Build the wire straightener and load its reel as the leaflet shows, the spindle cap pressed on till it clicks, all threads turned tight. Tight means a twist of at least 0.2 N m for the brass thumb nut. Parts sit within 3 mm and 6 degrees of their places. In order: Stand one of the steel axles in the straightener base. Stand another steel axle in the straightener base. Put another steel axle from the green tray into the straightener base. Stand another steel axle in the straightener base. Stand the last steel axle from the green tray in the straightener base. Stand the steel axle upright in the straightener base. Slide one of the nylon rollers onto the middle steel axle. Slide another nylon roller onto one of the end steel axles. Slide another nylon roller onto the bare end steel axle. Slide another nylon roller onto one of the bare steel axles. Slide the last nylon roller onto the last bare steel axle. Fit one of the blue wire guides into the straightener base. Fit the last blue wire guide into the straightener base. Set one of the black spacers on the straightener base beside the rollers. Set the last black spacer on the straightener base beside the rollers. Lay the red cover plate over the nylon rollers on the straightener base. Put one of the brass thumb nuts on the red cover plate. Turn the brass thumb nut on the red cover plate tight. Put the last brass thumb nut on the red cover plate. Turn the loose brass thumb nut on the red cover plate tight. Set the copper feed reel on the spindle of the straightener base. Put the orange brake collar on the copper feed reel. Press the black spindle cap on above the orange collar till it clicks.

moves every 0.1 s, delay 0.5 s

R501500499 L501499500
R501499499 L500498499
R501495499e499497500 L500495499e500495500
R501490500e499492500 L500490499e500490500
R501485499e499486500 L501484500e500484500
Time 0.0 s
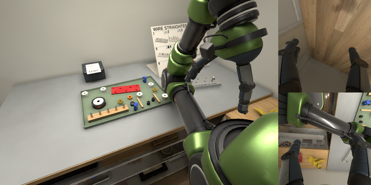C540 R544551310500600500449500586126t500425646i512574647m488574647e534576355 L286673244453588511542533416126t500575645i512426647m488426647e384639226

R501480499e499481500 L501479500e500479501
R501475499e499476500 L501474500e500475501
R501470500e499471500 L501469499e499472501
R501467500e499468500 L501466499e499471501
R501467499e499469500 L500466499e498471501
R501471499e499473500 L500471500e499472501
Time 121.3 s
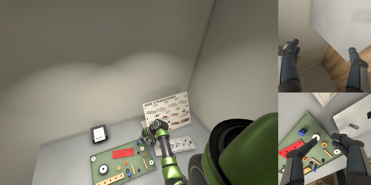C540 R508723370500600500596500472037t500472645i512527646m488527647e536661279 L390684268452567557543574449126t500575645i512426647m488426647e463658183

hold
hold
hold
hold
R501499500
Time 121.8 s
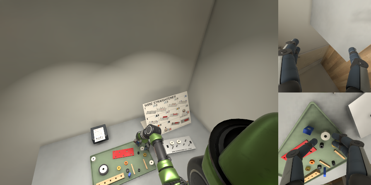C540 R502730368500600500594500467037t500472645i512527646m488527647e535661278 L390684268452567557543574449126t500575645i512426647m488426647e463658182

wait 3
R501503499
R501507499
R501512499
R501515499
R500515499
R500513499
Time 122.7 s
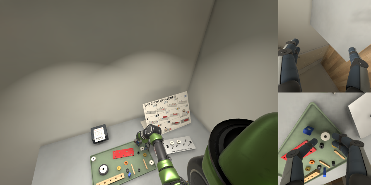C540 R503730368500600500594500467037t500472645i512527646m488527647e535661279 L390684268452567557543574449126t500575645i512426647m488426647e463658182

R500508499
hold
hold
Rt500504500i500496500m500495500
Rt500505500i500495500
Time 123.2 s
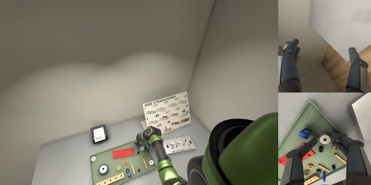C540 R503736368500600500594500467037t500472645i512527646m488527647e535661280 L390684268452567557543574449126t500575645i512426647m488426647e463658182

Rt500505500m500495500
Rt500505500i500495500m500495500
Rt500505500i500495500m500495500
Rt500505500i500495500m500495500
Rt500499500i500495500m500499500
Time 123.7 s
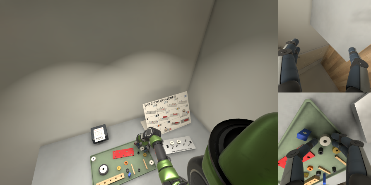C540 R503737368500600500594500467032t500475645i512524646m488524647e535661280 L390684268452567557543574449126t500575645i512426647m488426647e463658182

Rt500503499i500498499m500497499
Rt500507497i500497498m500495498
Rt500509497i500496498m500494498
hold
Ri500495499m500494498
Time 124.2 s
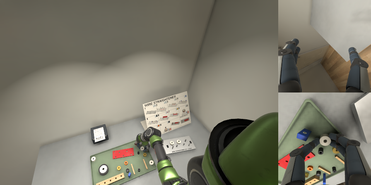C540 R503737368500600500594500467023t500480646i512519647m488520647e535661280 L390684268452567557543574449126t500575645i512426647m488426647e463658182

hold
hold
R501488500i500494498m500493498
R503476500t500508498
R510464501
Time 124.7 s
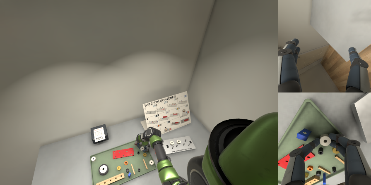C540 R503737368500600500594500467021t500481645i512519646m488519647e535661280 L390684268452567557543574449126t500575645i512426647m488426647e463658182

R519460502
R533464505
R547472508
R558484510
R564492511
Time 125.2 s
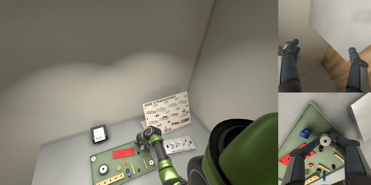C540 R503733369500600500594500467021t500481645i512519646m488519647e535661279 L390684268452567557543574449126t500575645i512426647m488426647e463658182

R566497510
R567499510500500499500
R567499510
R567499511
R567499510
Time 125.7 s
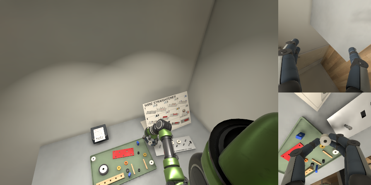C540 R523721372499600500594501467021t500481645i512519646m488519647e538661280 L390684268452567557543574449126t500575645i512426647m488426647e463658183

R568499510
R568499511
R567499511
R565501510
R561504509
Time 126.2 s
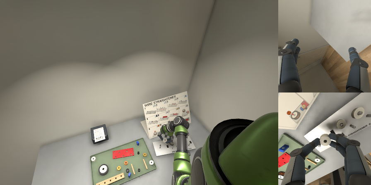C540 R548721376499600500594501467021t500481645i512519646m488519647e543660285 L390684268452567557543574449126t500575645i512426647m488426647e463658182

R550510507
R537514505
R521512502
hold
hold
